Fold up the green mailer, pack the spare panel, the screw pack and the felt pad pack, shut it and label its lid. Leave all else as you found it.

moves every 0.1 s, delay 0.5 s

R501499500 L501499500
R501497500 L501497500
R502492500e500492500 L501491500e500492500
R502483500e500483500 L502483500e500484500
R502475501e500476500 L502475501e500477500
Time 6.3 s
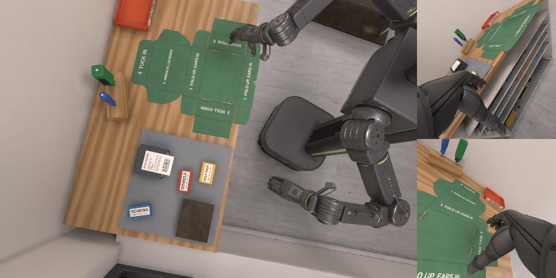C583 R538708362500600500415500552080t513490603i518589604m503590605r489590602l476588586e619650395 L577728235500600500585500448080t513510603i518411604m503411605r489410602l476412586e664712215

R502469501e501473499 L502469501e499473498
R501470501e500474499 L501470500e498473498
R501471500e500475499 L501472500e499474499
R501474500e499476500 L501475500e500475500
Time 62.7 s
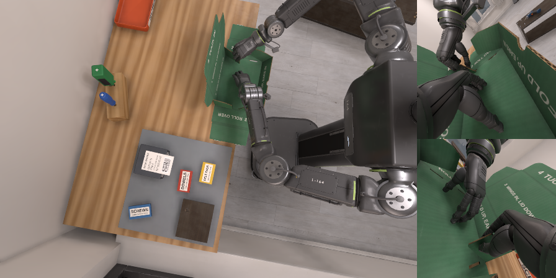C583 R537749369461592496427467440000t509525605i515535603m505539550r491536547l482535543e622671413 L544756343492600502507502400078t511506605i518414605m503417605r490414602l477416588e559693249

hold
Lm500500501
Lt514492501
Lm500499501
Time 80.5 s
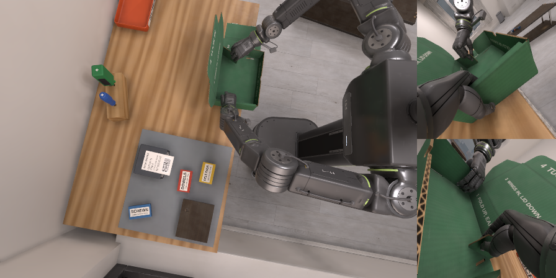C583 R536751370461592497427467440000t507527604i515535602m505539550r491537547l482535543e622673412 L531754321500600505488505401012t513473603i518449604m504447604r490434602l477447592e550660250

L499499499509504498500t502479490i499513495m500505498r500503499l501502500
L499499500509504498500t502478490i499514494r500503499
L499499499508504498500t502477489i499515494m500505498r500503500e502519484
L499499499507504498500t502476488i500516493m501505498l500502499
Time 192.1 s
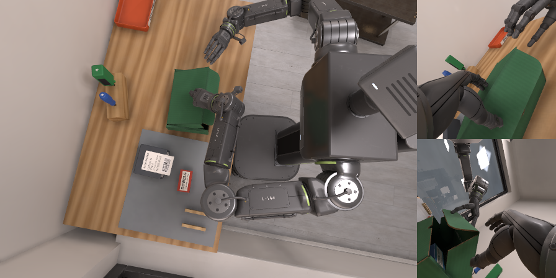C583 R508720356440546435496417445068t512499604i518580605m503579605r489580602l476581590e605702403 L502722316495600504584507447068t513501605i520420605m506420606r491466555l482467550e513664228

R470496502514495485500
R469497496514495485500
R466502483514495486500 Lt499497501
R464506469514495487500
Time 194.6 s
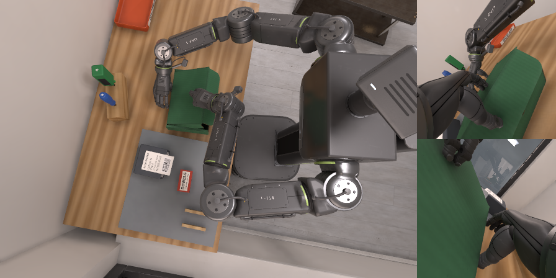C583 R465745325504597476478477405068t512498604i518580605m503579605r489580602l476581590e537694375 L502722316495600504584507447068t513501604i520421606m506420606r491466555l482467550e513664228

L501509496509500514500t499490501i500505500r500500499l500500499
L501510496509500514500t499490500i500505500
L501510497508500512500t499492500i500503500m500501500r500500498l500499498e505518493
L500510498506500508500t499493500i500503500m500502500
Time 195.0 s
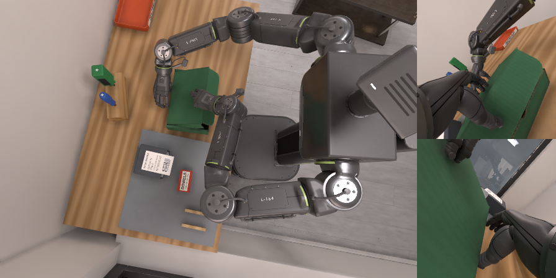C583 R465745325504597476478477405068t512499604i518580605m503579605r489580602l476581590e537694375 L502722316487599509584515447066t514501604i520419605m506425605r491466555l482467550e513666226

L500509499503500505500t499493500i500504500m500504500
Rt503501500 L501510499503500504500
Rt503501501 L502510499504500506500l501500500
L504511498505500508500i500501500
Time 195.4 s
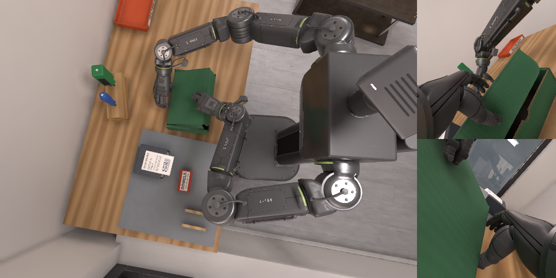C583 R465745325504597476479477405068t512499604i518580605m503579605r489580602l476581590e537694375 L501725315472594518580534450056t514495605i520424606m506429605r491466555l482467549e515673223

L507511497505500509500r500499499
L509511497506500509500l500500499
L509510497506500509500t500493500i500503500m499505500
Rt503501500 L507507498r500500499e508518496
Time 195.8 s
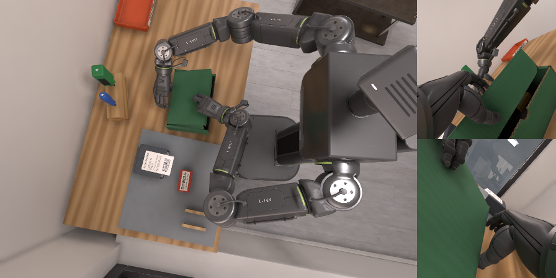C583 R465745325504597476479477405068t512499604i518580605m503579605r489580602l476581590e536694375 L501728314464591523576542452051t514493605i520427606m506431605r492466553l482466548e516677222

Lm500504499e505511497
L502501500501500501500t499492499i500503500m500505499r500500498l500500499
L501500500l500500498
Lt499495500i500502500m500503500r500500498
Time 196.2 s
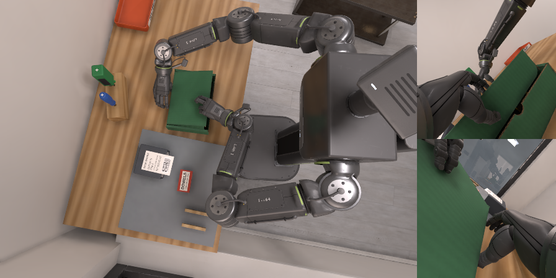C583 R465745325504597476479477405068t512499605i518580605m503579605r489580602l476581590e536694375 L503732314456585529572553455050t514492605i520427606m506430605r492466553l482466548e518684221

L502500500500500500500t499497500i500501500m500502500
L505498500496500494500t500499500i500501500m500501500r500500501l500500501
L508495501492501488500t500501500i500499500m500499500
L509494501489501483500t500501500i500499500e490479506
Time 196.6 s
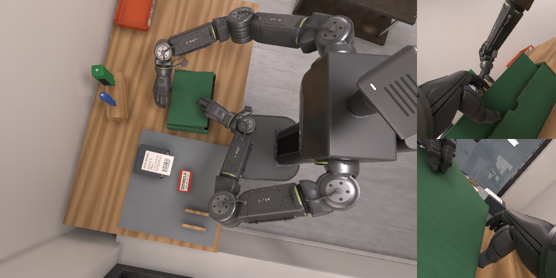C583 R465745325504597476479477405068t513499605i518580605m503579605r489580602l476581590e536694375 L504733314452582531569558456048t514491605i520429606m505432605r492465552l482466547e520688220

L509495500488501481500t500502500i500498500m500499500e490476507
L509497499487500481500t500503500i500498500m500499500
Rt500500499 L509499498487500481500t500506500i500495500m500495500l500500501
Rt499500499 L509502497487500481500t499509500i500490500m501491500r500500502
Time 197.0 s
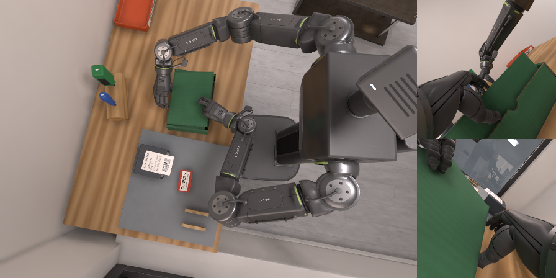C583 R465745325504597476479477405068t513499605i518580605m503579605r489580602l476581590e536694375 L505733314453583531570556456049t514491605i520429606m505431606r492465550l482466545e520688220

L509504498488500481500i500490499m501491499r500501503l500500501e492478511
Rt498499500 L507506499488500481500i500493499m501493499l501500501e491472515
R501499500 L505507500488500481500i500499499r500500502l501500501e493476517
L503508501488500482500i500502501m501500500l500500501e495483514
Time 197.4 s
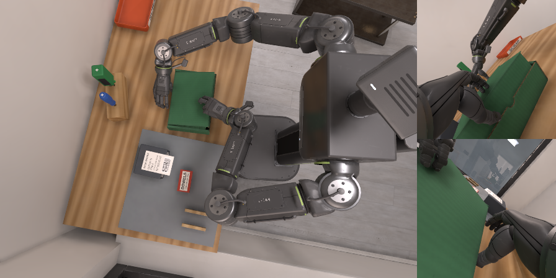C583 R465745325504597476478477405067t515499605i518580605m503579605r489580602l476581590e537694375 L508732313472594519580533449054t514493605i520426606m505427606r492465551l481466546e517681222

L501508501490500485500i500503501r500500501l500500501
L501508501494500490500m501504501l500500501
L501507500m501505501
L501508499i500502500m501505501
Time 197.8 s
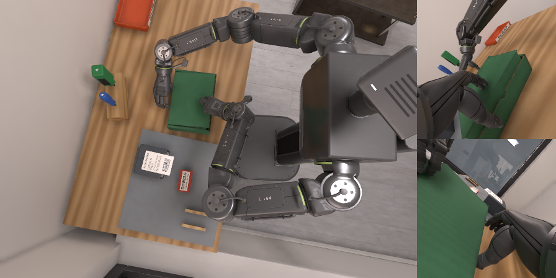C583 R465745325504597476478477405067t514499604i518580605m503579605r489580602l476581590e537694375 L511733312492600506584510447072t513501605i520416605m505417605r492466553l481466547e514674226

L501508498m501505501
L502508498m500505501
Li500501500
Lm500505502
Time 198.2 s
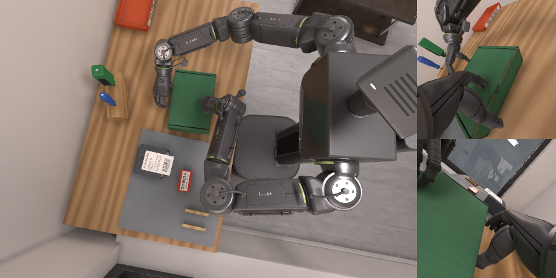C583 R465745325504597476478477405068t513499604i518580605m503579605r489580602l476581590e537694375 L512736312514599492583484447073t513502605i520417606m505414604r492466555l482466549e513669231

Lm500506502
Li500501500
hold
Lm500506503
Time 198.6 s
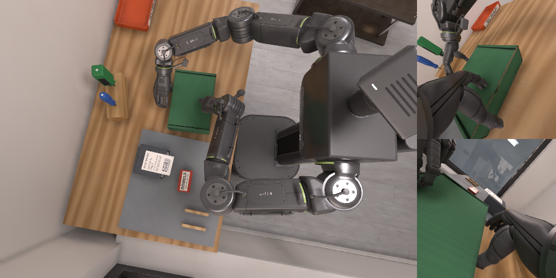C583 R466745325504597476478477405068t513499604i518580605m503579605r489580602l476581590e537694375 L512737313514599492583484447071t513502605i520418606m506417604r492466555l482466549e513670231

R500496500t500504500i500496500m500497500r500497500l500498501 L503503498t500498500i500503500m500507502l501501501
R495480500t500507500i500494500m500495500r500494500l500496502 L503484497500499501500t500493500i500508500m500511501e498484501
R492463503500501500500i500494500m500495500 L502464495502498505500t500489500i500512500m500513501e496459500
R501455510498503502500t500506500i500494500m500495500r500494500l500496501 L495452486505497511500t500490500i500511500m500511500
R516460520496506503500t500506500i500494500m500495500r500494500l500495501 L490457476506495515500t500490500i500511500m500512500e501450480
R531472531494509505500t500506500i500494500m500495500r500495500l500494500 L485470468507495518500t500490500i500505500m500505500e504461472
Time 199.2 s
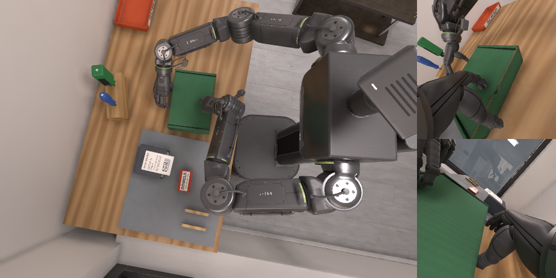C583 R465745325504597476478477405068t513499604i518580605m503579605r489580602l476581590e536694375 L512737313513599492583485447070t513502605i520419605m506418604r492466555l482466549e513670231

R540483538493511505500t500505500i500494500m500495500r500495500l500494500 L482481464508494519500i500505500m500506500e507477469
R544491542492512506500t500505500i500495500m500495500r500495500l500495500 L480489461508495519500t500497500i500504500e509496462
R545494543492513506500t500504500i500495500m500495500r500495500l500494500 L479492460508494519500t500501500i500501500m500501500e510506457
R545494543492513506500t500504500i500495500m500495500r500495500l500494500 L478494459508495520500t500493498i500504499m500505498r500500499l500500499e513515457
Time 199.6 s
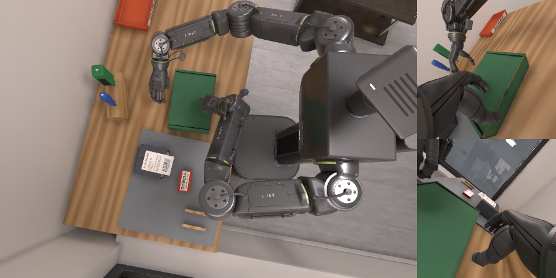C583 R464733327503597474476476406054t513506604i518572605m503573605r489573602l477575591e536690378 L511726310505600496586494449047t513491605i520432605m506431606r492466555l483467550e512660230

R546495543492513506500t500504500i500496500m500495500r500495500l500495500 L478496458508494520500t500498500i500501500m500501500r500500501l499500500
R546495543491513506500t500504500i500496500m500496500r500495500l500495500 L478498458508494520500t500494499i500504499m500503499r500500499l500500499
R543496540492512506500i500496500m500496500r500495500l500495500e540485517 L479500459509494520500t500502500i500499500m500499500r500500501l500500501e522526457
R529497528495508504500t500504500i500496500m500496500r500495500l500495500e538481513 L478502459509495520500i500499500m500499500e527534456
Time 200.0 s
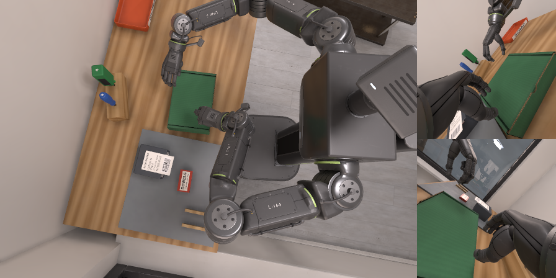C583 R477727341492594467466466412041t513512604i518565605m503567605r490567602l477568592e553690397 L503719298481598505587519455033t513484605i520438605m506438606r492466555l483467550e514651218

R515499514i500496500m500496500r500495500l500495500e518488506 L477504458508494520500e532539457
Rt500504500i500496500m500496500r500496500l500495500 L476506457508494520500e536540462
Rt500504500i500496500m500496500r500496500l500495500 L476507457508494520500e537537466
Rt500504500i500496500m500496500r500496500l500495500 L477509457508494520500e536534473
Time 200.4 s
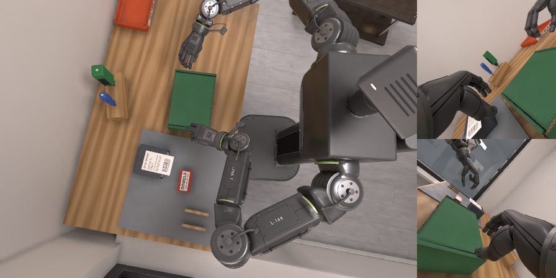C583 R492725356478589460456454423032t513517604i518560605m503562605r490561602l477561592e577685411 L494717283458590513582544465026t513480604i520441605m506441605r492466555l482467549e520656203

Rt500504500i500496500m500496500r500496500l500495500 L478513459508495520500e529529482
Rt500504500i500496500m500496500r500495500l500495500 L482527465507496517500e521531493
Rt500504500i500496500m500496500r500495500l500495500 L487538475505497513500e515535502
Rt500504500i500496500m500496500r500495500l500495500 L493531486e509528505
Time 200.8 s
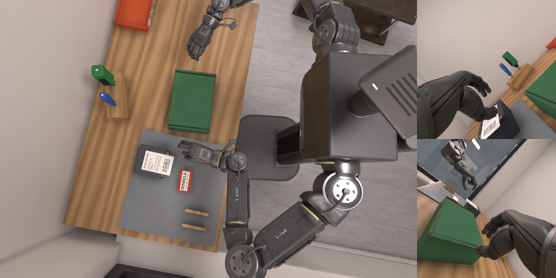C583 R497724362474587458453451427023t513520604i518555605m503557605r490556602l477555592e587680415 L485718269436575518571566476030t513482604i520439605m506440605r492466556l482467550e531668187

Rt500504500i500496500m500495500r500495500l500495500 L498516494
Rt500504500i500495500m500495500r500495500 L500504498
Rt500504500i500495500m500495500r500495500
Rt500504500i500495500m500495500r500497500
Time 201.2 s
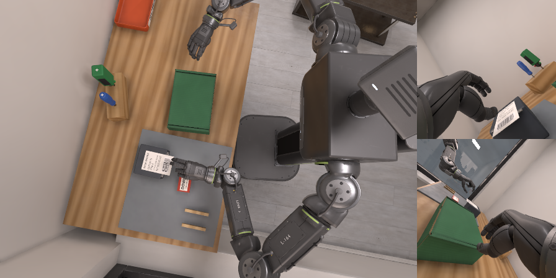C583 R497724362474587458453451427014t513525604i518551605m503552605r490550602l477549592e587680415 L477724255421557520556582486030t513482604i520439605m506439605r492466556l482467550e542679180

Rt500504500m500496500
Rt500505500
Rt500505500
Rt500506498i499496498m500498499 L500499499
